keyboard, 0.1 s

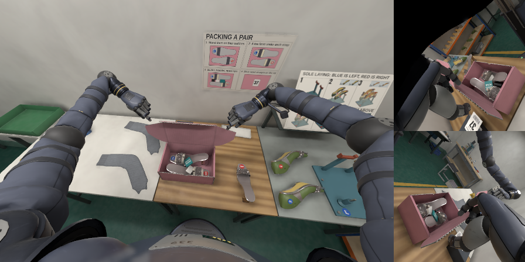R 171 467 412, -36 93 2, -82 -31 -48, 29, tips 15 16 124, 15 77 125, 6 44 75, -10 40 66, -22 39 59. L -247 448 454, 36 93 -4, -75 31 59, 27, tips 15 -18 124, 15 -76 125, 6 -44 74, -10 -40 66, -21 -39 60. Base. Head 6 50. Camera 768, 0 77 64, 100 0 0

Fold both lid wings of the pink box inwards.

R> x1 L> f4 w1 e1
